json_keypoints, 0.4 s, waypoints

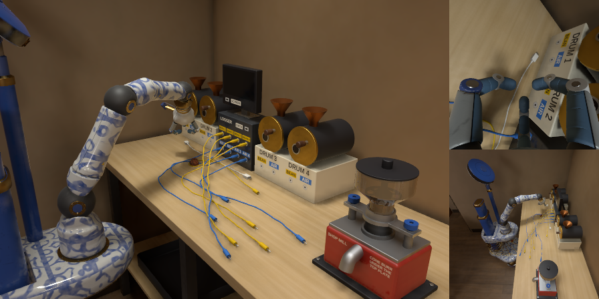R 587 267 105, 29 54 -79, 95 -5 31, 30, tips 0 -23 133, 20 11 133, -20 12 133. Base. Camera -170 -1165 599, 52 78 -34, 83 -56 -1
{"arm": {"points": [552.7, 202.5, 200.0, 563.8, 268.5, 97.3, 611.0, 266.0, 112.8], "thumb": [0.0, -22.9, 132.5], "index": [19.7, 11.4, 132.7], "middle": [-19.9, 11.5, 132.5]}, "base": [0.0, 0.0, 0.000]}

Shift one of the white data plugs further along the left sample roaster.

{"arm": {"points": [603.3, 266.2, 146.2, 613.7, 332.4, 43.5, 661.1, 330.3, 59.1], "thumb": [0.0, -23.4, 132.5], "index": [19.8, 11.5, 132.6], "middle": [-20.1, 11.5, 132.5]}, "base": [0.2, 0.0, 0.000]}
